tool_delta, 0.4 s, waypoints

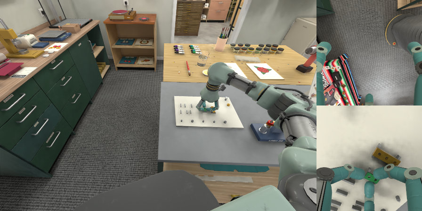R 260 550 518, 0 100 0, -4 0 -100, 18, tips 0 -17 133, 15 8 133, -15 9 133. L -518 167 77, 0 100 0, 95 0 31, 142, tips 0 82 147, 71 -41 147, -71 -41 147. Base. Head -18 45. Camera 565, 0 71 70, 100 0 0

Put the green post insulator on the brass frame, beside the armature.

R500500500500500500490t500505500i495498500m504497500 L500500500500500500500 B500500500 E501500
